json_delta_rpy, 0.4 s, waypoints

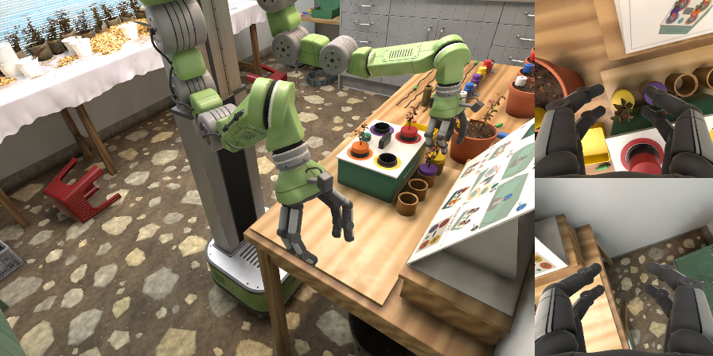R 606 -376 251, 48 -16 -86, -32 -95 0, 61, tips 19 -39 146, 18 39 147, -18 39 146, -18 -39 147. L 645 224 126, 20 -5 -98, -26 -96 0, 56, tips 19 36 147, 18 -35 146, -18 -36 147, -18 35 146. Base. Camera 803 -691 707, -55 55 -63, 77 63 -11

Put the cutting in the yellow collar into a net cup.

{"right": {"position": {"x": 16.9, "y": -53.2, "z": -0.9}, "rotation": {"roll": -1.0, "pitch": -2.2, "yaw": -4.6}, "thumb": {"thumb_x": 0.0, "thumb_y": -0.1, "thumb_z": 0.0}, "index": {"index_x": 0.0, "index_y": -0.2, "index_z": 0.0}, "middle": {"middle_x": 0.0, "middle_y": 0.3, "middle_z": 0.0}, "ring": {"ring_x": 0.0, "ring_y": 0.4, "ring_z": 0.1}}, "left": {"position": {"x": 0.1, "y": -0.3, "z": -0.1}, "thumb": {"thumb_x": 0.0, "thumb_y": -0.4, "thumb_z": 0.3}, "index": {"index_x": 0.0, "index_y": -0.4, "index_z": 0.0}, "middle": {"middle_x": 0.0, "middle_y": 0.0, "middle_z": -0.7}, "ring": {"ring_x": 0.0, "ring_y": 0.3, "ring_z": 0.0}}, "base": {"forward": 0.1, "left": 0.0, "turn_left": 0.0}}
